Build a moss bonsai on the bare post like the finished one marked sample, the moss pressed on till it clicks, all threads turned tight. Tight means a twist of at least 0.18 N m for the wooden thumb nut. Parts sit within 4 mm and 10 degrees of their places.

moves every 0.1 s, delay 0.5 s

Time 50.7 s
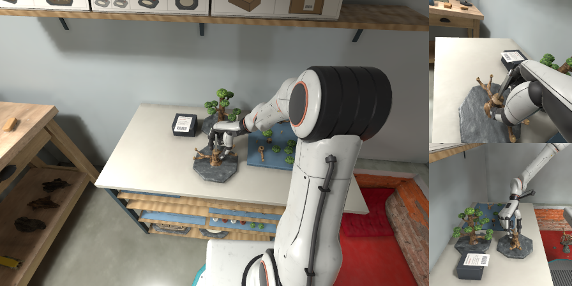C549 R501674385475594478434500575025t521534677i521599678m509561602r486558590l469556580e542544303

Rt500473503i499529502
Rt500458500i500541498l500500501
Rt501466498i501530497r500500501l500499501
Rt500476496i501520496
hold
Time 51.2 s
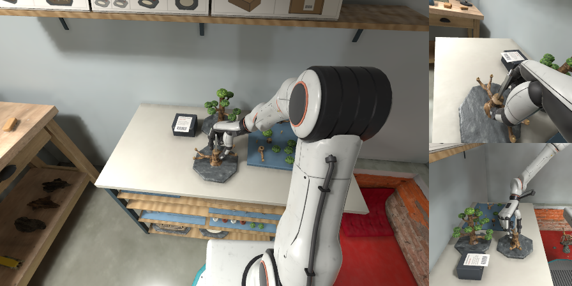C549 R501674385475594478434500575030t521532677i521603679m509562605r486557593l470556583e542544303

hold
hold
hold
hold
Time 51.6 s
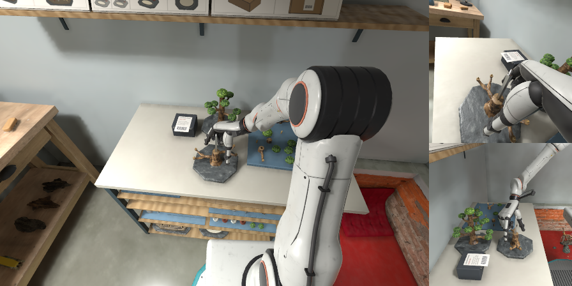C549 R501674385475594478434500575094t521489677i521645677m509562605r486557594l469555584e542544303

hold
hold
R514499501501503500500t500510502i500495502
R529499503501507499500t500516502i500490501
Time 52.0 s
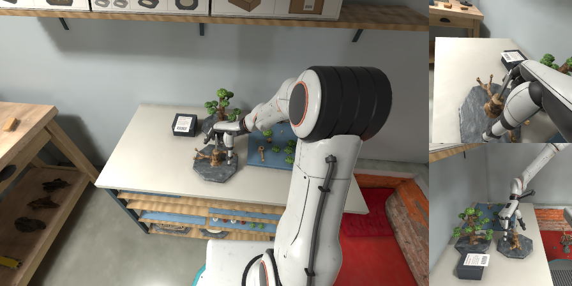C549 R501674385475594478434500575099t521484675i521647677m509562605r486557594l469555584e542544303

R542498505502511498500t500516501i500488501
R549498507502513497500t500511500i500489500
R553499507502514496500t500510500i500489500
R553499508502513496500t500513500i500489500
R551499508502513495500t500512500i500489500
R552500508502514495500t500510500i500489500
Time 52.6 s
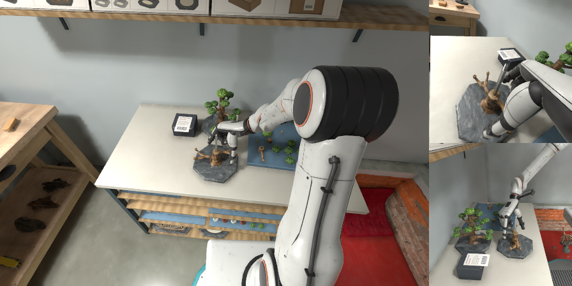C549 R509674386474595480439500579083t521496677i521638678m509562605r486557594l469555584e545543301

R552500507501514495500t501508498i500489497
R552501508501513495500t501509492i500489490
R550505508501513495500t500510486i501488482
R550509508501514495500t500507486i500496491
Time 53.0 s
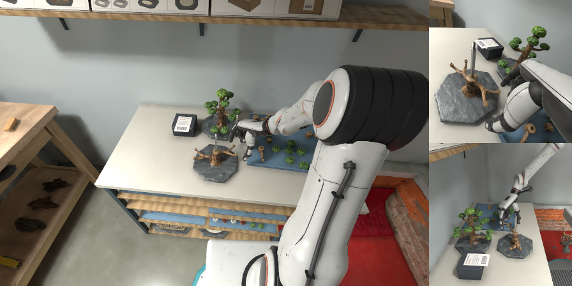C549 R532673391475596489457500590061t521511677i521624678m509562605r486557594l469555584e551542298

R549514508501514494500t500503492i501496491
R545518507501513494500t501504493i499501502
R537518506501511495500t501503495i501498495
R526516504500508496500t501502496
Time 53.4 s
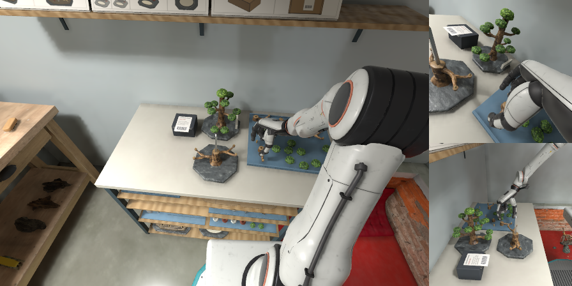C549 R554674396479598495476500597041t522523672i522608671m509562605r486557594l469555584e556542298

R513509502500505497500i501498496
Rt500499500
R499499499t501499500
Rt500499500
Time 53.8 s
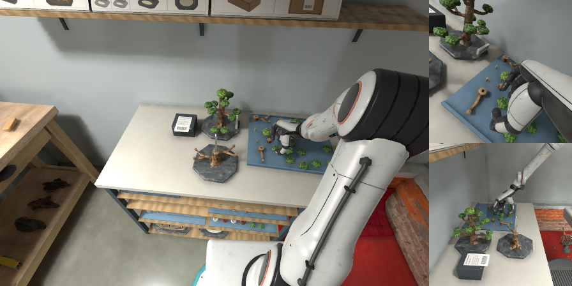C549 R575681400485599499496500600032t523530659i522604663m509562605r486557594l469555584e561546302

R499500501
R497505505t499500500
R495511508
R495518509
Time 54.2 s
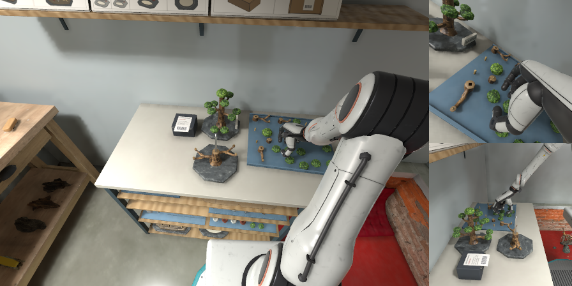C549 R580685401487599500502500600030t523531657i523602658m509562605r486557594l469555584e562547303

R495521507501500500500
R497518504
R499513501
R500508499
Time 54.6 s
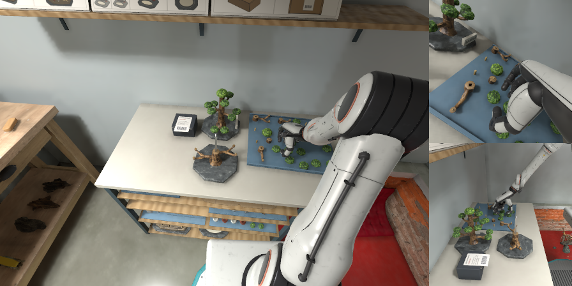C549 R579686403487599500502500600031t523530657i523602658m509562605r486557594l469555584e563549306

R500505499
hold
Rt500501501
hold
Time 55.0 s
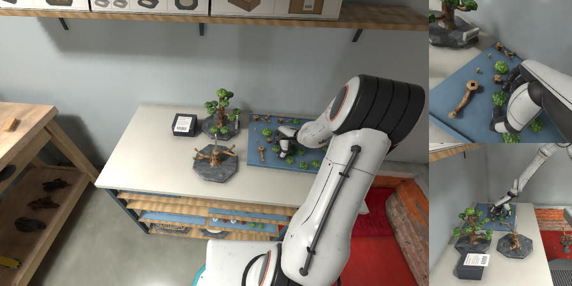C549 R578695405487599500502500600031t523530657i523602658m509562605r486557594l469555584e564553312

Ri499501500
Rt501504499i500498498
Rt501506499i501496499
Ri501495499
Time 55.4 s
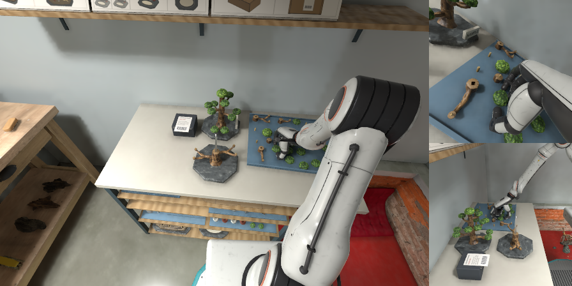C549 R578696406487599501502499600031t523530656i523602658m509562605r486557594l469555584e565554312

Ri501495500
Rt500505500i500495500
Rt500501500i500499500r500500499
Rt500503499i500498499m500500497r500501497l501501498
Rt500503499m500499495r500500496l501501496
Rt500504500i500497500r500500496
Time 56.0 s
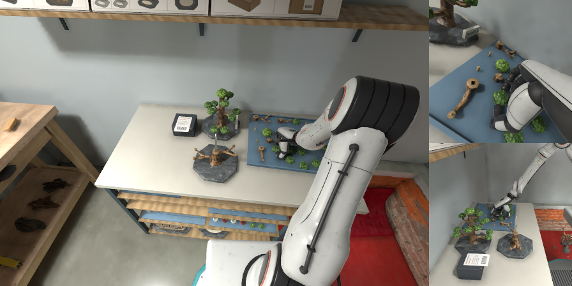C549 R578696406487599501502500600024t524535654i524597656m509562605r486557594l469555584e565554312

Ri500497500m500500495r500500496l501501496
Rm500500495r500500496l501501497
Rr500501496l501501497
Rm500500496r500501496l500501497
R499500498t501505499i501496499m500501496r500501496l500501497
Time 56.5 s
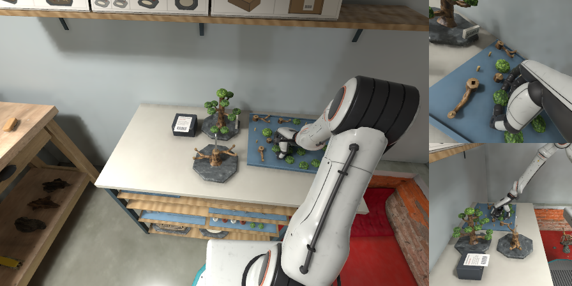C549 R578696406487599501502499600022t524536654i524597656m509562601r486557591l470556582e565554312

R496489498500499500500t501507498i501494498r500501496l500501497
R490476498500497500500t501507498i501493498m500501497l500501497
R477468498500490500500m500501497r499501497
R463469497500483500500i501493498m500501497r499502498
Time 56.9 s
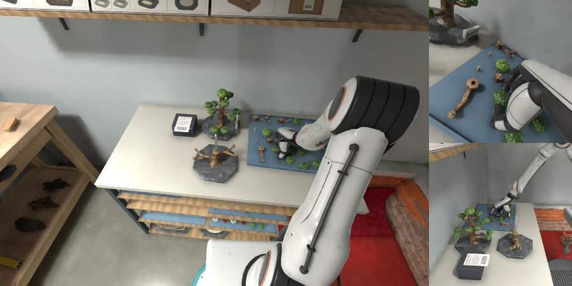C549 R578696406487599501502499600022t524536654i524597656m509561596r486558586l470557578e565554312

R452470497500480500500t500507498m500501498l500500499
R448472496499478500500r500502499
R444472496499477501500r500502499
R442472496499476502500
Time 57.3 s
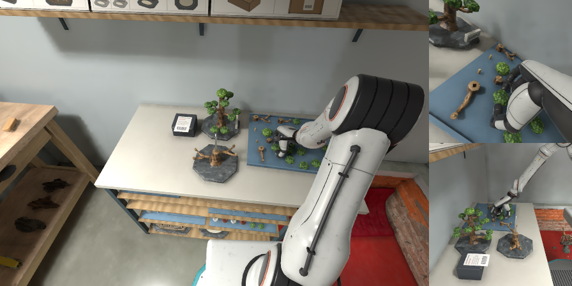C549 R575690405488599501499499600021t524537654i524596656m509563592r486558582l469559574e561549308

R442475496499476501500
R440480496499477501500
R440486496499478502500
R441492496499478502500
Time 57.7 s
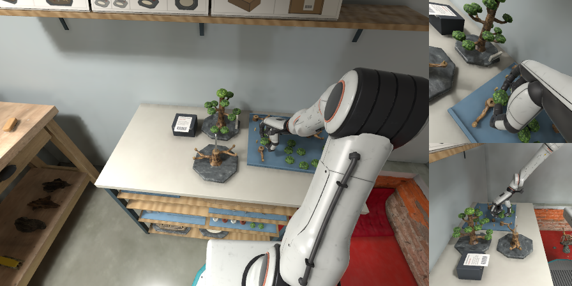C549 R554677404490599497468499595022t524537654i524596656m509564589r486560580l469559573e553544303

R443498496499478502500
R443502496499479502500
R444506496500480501500
R446509496500480501500
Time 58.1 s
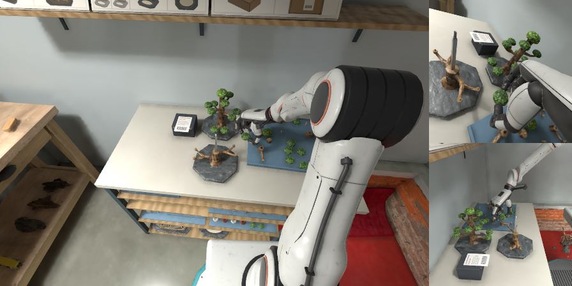C549 R525667401492599493434500575022t524537654i524596656m509564589r486561580l469559572e546543302

R448509496500481502500
R451509496500482502500
R459507496500484502500
R467506497500488502500
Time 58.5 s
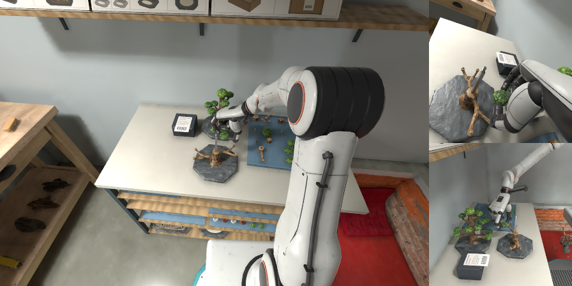C549 R503668400495599490416501554022t524537654i524596656m509564589r486561580l469559572e539547309

R483502498500494501500
R496500499
hold
R501499499t501505499i501495499
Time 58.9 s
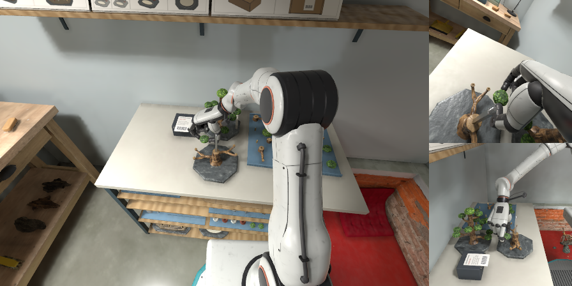C549 R482672398498599488404501527022t524537654i524596656m509564589r486561580l469559572e531554317

R500499498500500501500t500503499i500497499
R501501496m500500502r500499501l501500501
R503503493t500503499
R503505489m500499503r500499502l501499502
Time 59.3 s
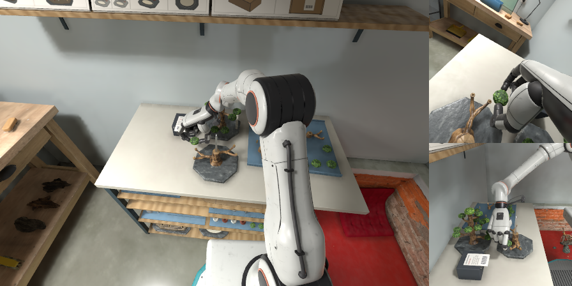C549 R475673397498599488402501519022t524537654i524596656m509564589r486561580l469559572e529556318

R504506488
R502505492
R501504497
R501503499
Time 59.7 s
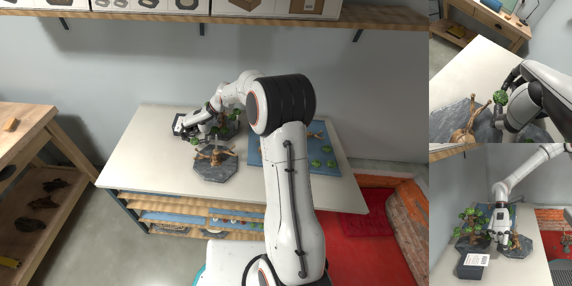C549 R475674396498599488402500519022t524537654i524596656m509564590r486561580l469559573e529555318

R501503499
R501503499
R501504499
R501504499
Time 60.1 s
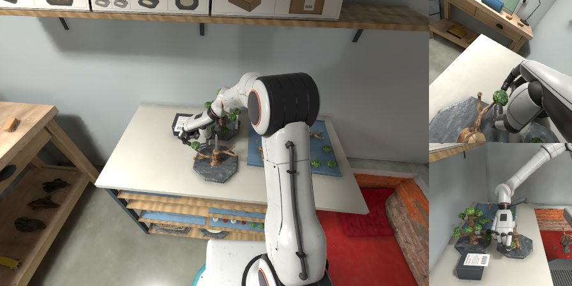C549 R476676393497599488402500519022t524537654i524596656m509563592r486560582l469558574e529554317

R501503499
R501503499
R501502499
R501501499
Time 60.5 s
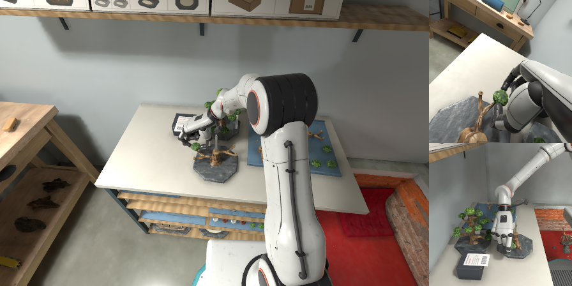C549 R476678393497599488402500519022t524537654i524596656m509563592r486560582l469558574e529555318

hold
hold
Rt500502500i500497499
Rt500501500i500499500
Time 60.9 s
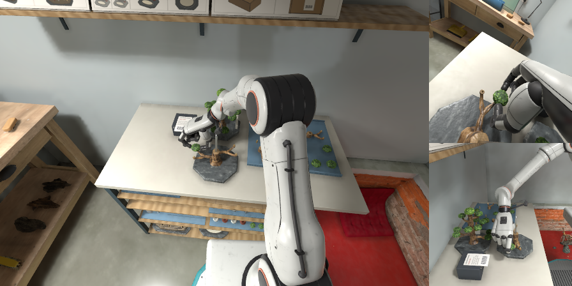C549 R476680393497599488402500519022t524537654i524596656m509563592r486560582l469558574e529556319

Rt500499500i500501500
Rt500499500i500501500
Rt500498500i500502500
Rt500497500i500502500
hold
Rm500500501r500500501
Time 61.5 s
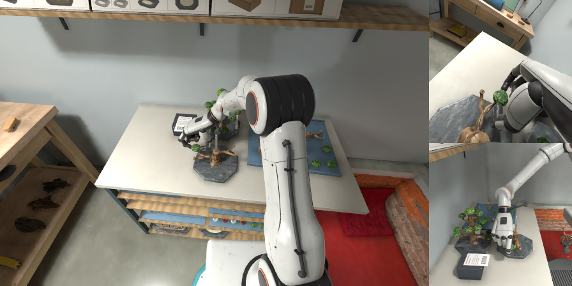C549 R476680393498599488402500519023t524536654i524597657m509563592r486560582l469558574e529556319

Rm500499506r500499503l500500504
R500496499m500500508l500499505
R500494499m500500509r500496506l500499504
R501495499m500500507r500498505l500500502
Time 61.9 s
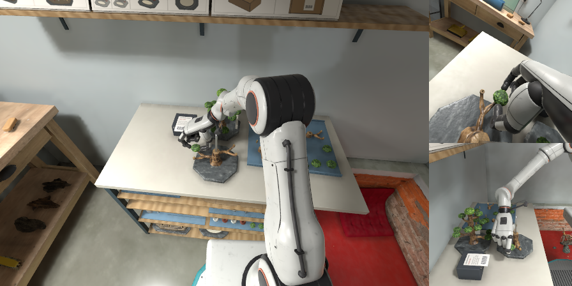C549 R476680393497599488402500519026t524534654i524600657m509563592r486560582l469558574e529556319

Rr500498505l500500502
Rm500500503l501500502
Rr500500503l501500502
Rt500505500i500497500r500501503l501498504
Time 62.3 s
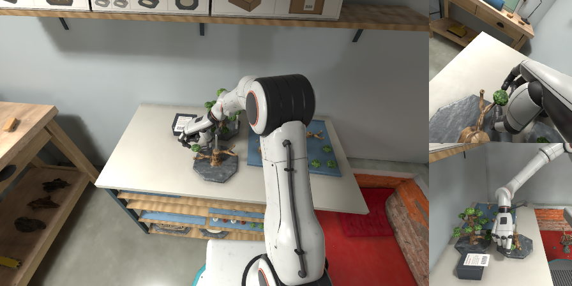C549 R476680393497599488402500519028t524533654i524600657m509562599r486559585l469557578e529556318

Rt501507500i501491500
Ri501489500
Ri500500499
Rt500501499i501497498m500500499
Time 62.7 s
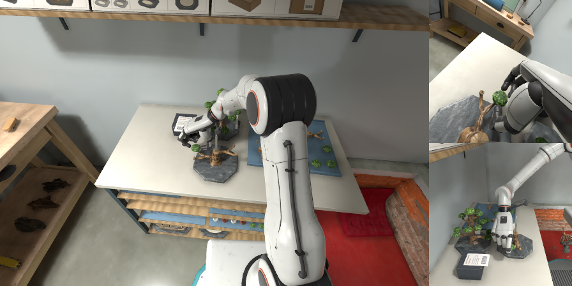C549 R476679393497599488402500519027t524533654i524600657m509562605r486557592l469557581e529556318

Rt500502499m500500497r500500498l501501498
R501499499t500502499i501495499m500500496r500500496l501501497
Rt500503499m500500495r500500496l501501496
R501500499t500504499i500494498m500500495r500500496l500500496
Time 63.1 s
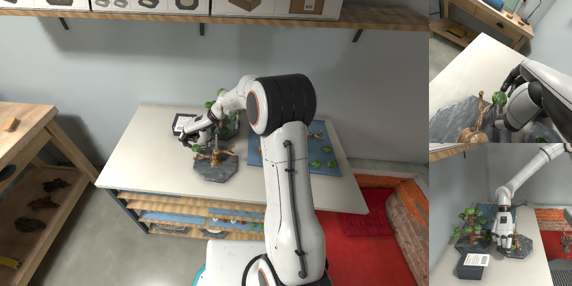C549 R476679393497599488402500519020t524538655i524594657m509562605r486557593l470555584e529555318

R501502499t500505499i500493498m500500496r500500496l500501497
R501505499t500506499i501493498m500500496r500500496l500501497
R501507499t500507498i501492497m500500496r500501496l501501497
R501509498m500500496l500501497
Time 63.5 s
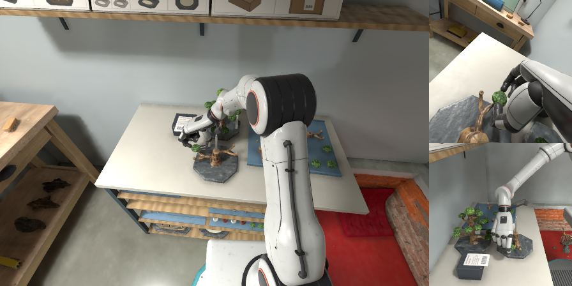C549 R476679393497599488402500519020t524538654i524595656m509562601r486557590l470556581e529555318

R502510498t501508498i502491497r499502498
R502512498t501509498
R502513498t501510498i501490498m500500501l501500500
R502514498i501489498
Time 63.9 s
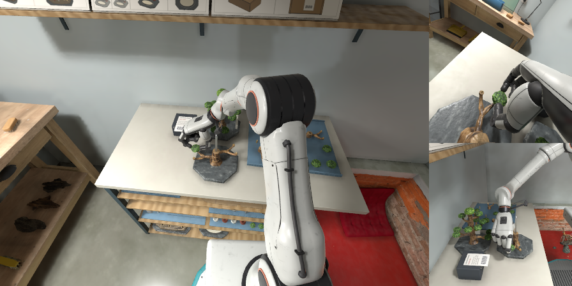C549 R476680393497599488402500519020t524538654i524595656m509562596r486557586l470557577e529556319

Ri501489497
R503512498t501512497
hold
Rt501514497i502488498m500500499r500501499
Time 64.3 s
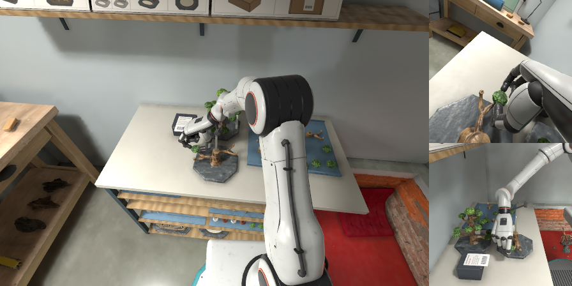C549 R476682394497599488402499519020t524537654i525594655m509562593r486559584l469558576e529557320

hold
Rt501515496i502486497m500501498l500500499
R503510497t501511497i501489498r500500499
R503504497t500504499i500496499m500500501
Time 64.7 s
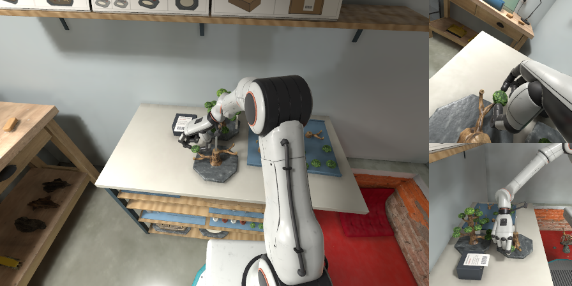C549 R476682394497599488402499519021t524537654i525594654m509562594r486559584l470558576e529557321

R503499497t500499500i500500501r500500501l500500501
R503499498t500498500i500501500r500500501
R502500498t500497500i500502500
Rl501500500
hold
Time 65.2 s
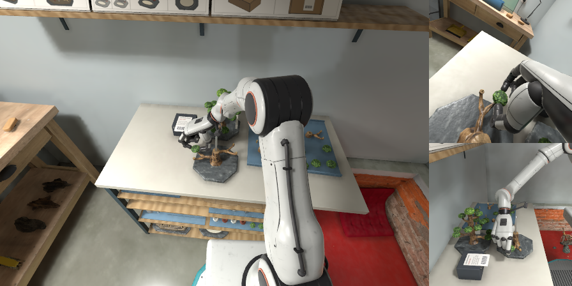C549 R476682393497599488402499519021t524537654i525594654m509563593r486560583l469558575e529557320

hold
hold
hold
hold
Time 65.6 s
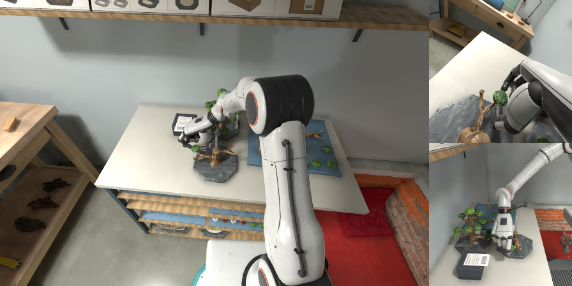C549 R476681393497599488402500519025t524534654i524597654m509563594r486560584l469558576e529557319

hold
Rt501505501i499502503m500499511r500497510l501497509
Rt500504500i499501502
Rt501505500i500499501m500500505r500499504l500499504
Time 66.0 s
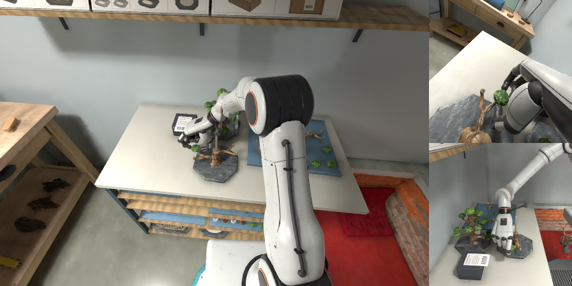C549 R476682393497599488402500519025t523534654i524598654m509563594r486560584l469558576e529557319

Rt500503499m500500496r500501496l500501497
Rr500500496l501501496
Rm500500495r500500496l501501496
Rm500500496r500501496
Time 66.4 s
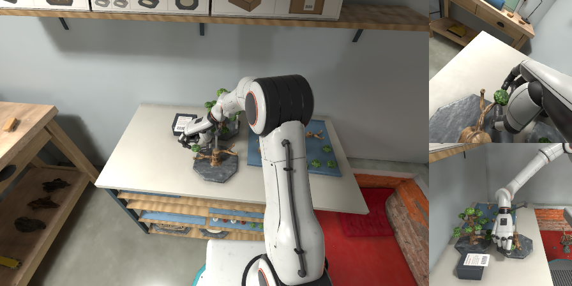C549 R476682393498599488402500519023t524537655i524599656m509561603r486557591l470555583e529557319

R501498499i500498499m500501496l500501497
R501497499t500503499l500501498
R500496499r499501498
R500495498m500500499
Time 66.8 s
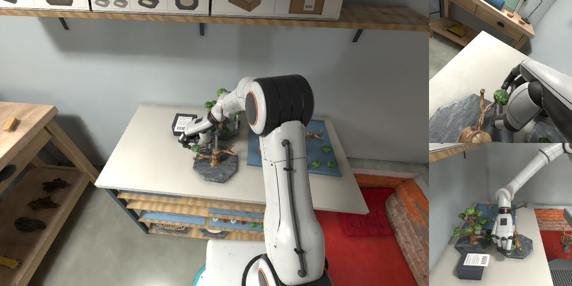C549 R476682393497599488402500519021t524538654i524598656m509562599r486557588l470556579e529557319

R500494498
R500493498i500499500
R500493498t500503499
R500494498
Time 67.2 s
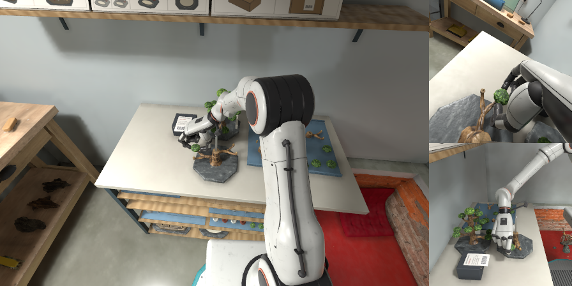C549 R476681393497599488402500519021t524538654i524598656m509563595r486558584l470558576e529556319

R500495498
hold
hold
hold
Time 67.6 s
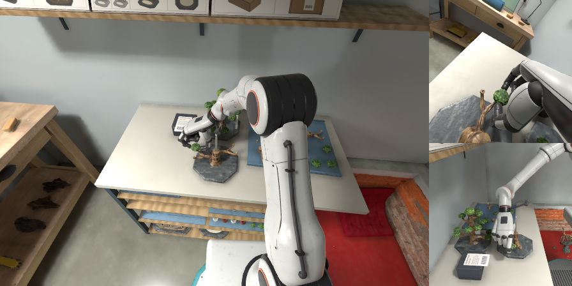C549 R476679392497599488402500519022t524537655i524598656m509562594r486559584l469558576e529555318

R500504500t500502500
R500509499t500501500i500500501
R500505499t500499500i500501500
R501496499t500498500i500502500
R501488499t500497500i500502500
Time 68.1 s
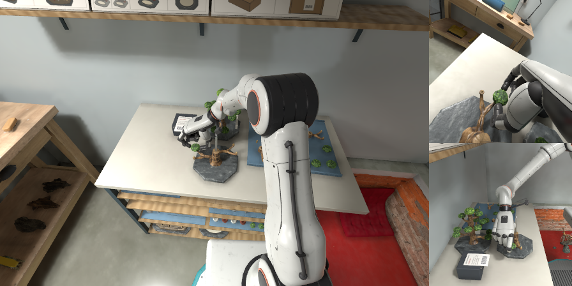C549 R476678392497599488402500519022t524537655i524598656m509562594r486559584l469558576e529555317

R502483502t500497500i499503503
R509483519t499496502i499502502m500499504r500499503l500499502
R519486534500502500500m500499508r500501505l500498506
R535493528500505500500m500500508r500500505
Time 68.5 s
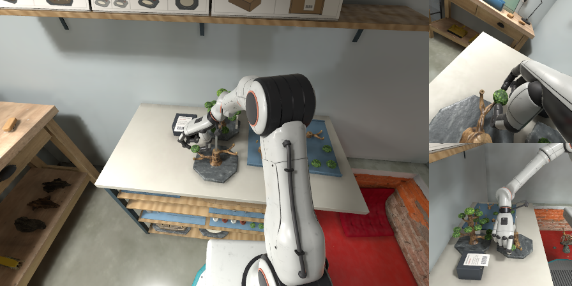C549 R476680392497599488402500519023t523536655i524599657m509562594r486559584l469558576e529555318

R548496513501508500500m500500506r500501505l501499505
R554497501502510500500m500500504r500500503
R554498497502510499500r500500503l501500502
R555500496502510499500r500499502
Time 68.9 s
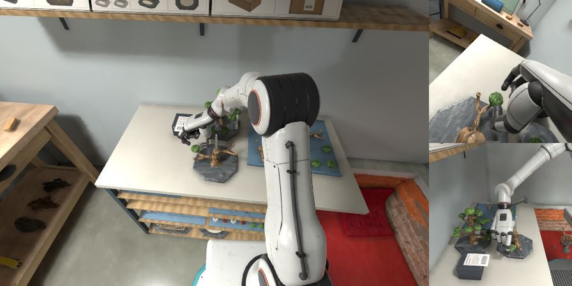C549 R478674398497599488402500520028t523532656i523602659m509562596r486558585l469557577e531557320

R554500496502510499500
R554499496501510498500r500499501
R552499496501509498500r500499501
R554499497501509498500
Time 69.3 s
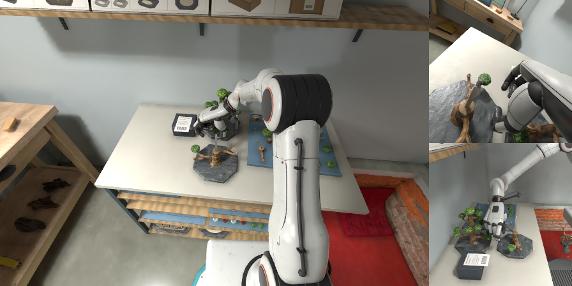C549 R498673404496599490405499532029t522531657i523602658m509561604r486559591l469556583e540554317

R556500496501510498500
R560499496501511498500
R561499496501511498500
R561501496501511498500
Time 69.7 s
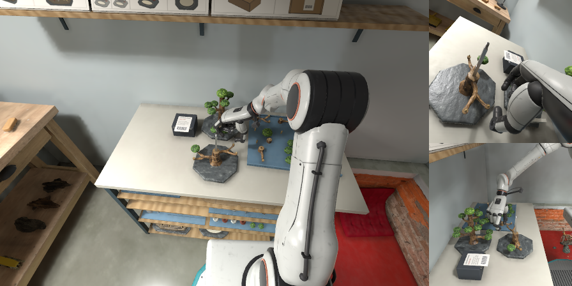C549 R522673403495600493411499546029t522531657i523602658m509561605r486558593l470556584e549550312

R563503496501511498500
R562506496501511497500
R562510496501512497500
R558516496501511497500
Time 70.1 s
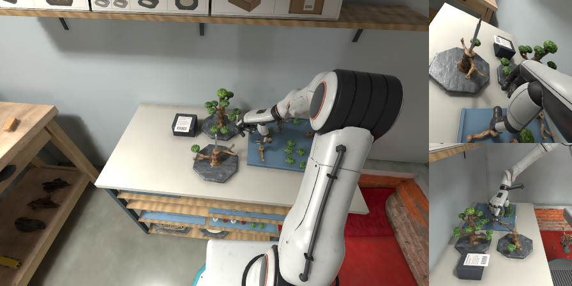C549 R547673402496600496420499560029t522531657i523602658m509561605r486557594l470556584e557549309

R555520496501511497500
R542519497501509498500
R530515497501506498500
R514508499501503498500
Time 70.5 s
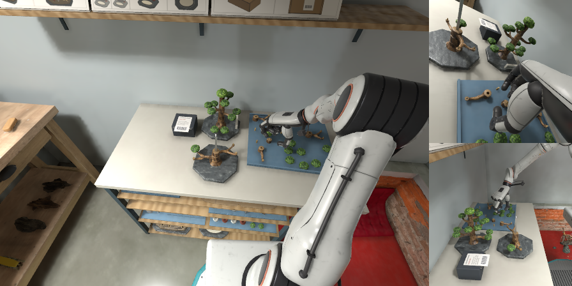C549 R574675402497600498431499573029t522531657i523602658m509561605r486557594l470556584e567551308

hold
hold
hold
hold
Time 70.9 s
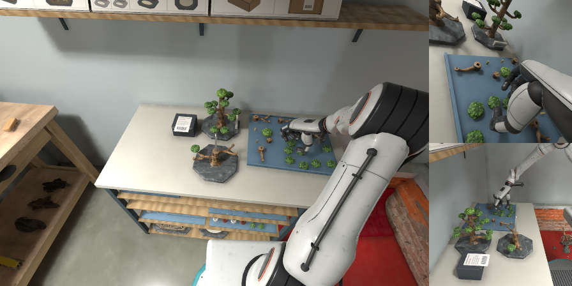C549 R596683401498600499443499582029t522531657i523602658m509561605r486557594l470556584e576557309

hold
hold
hold
hold
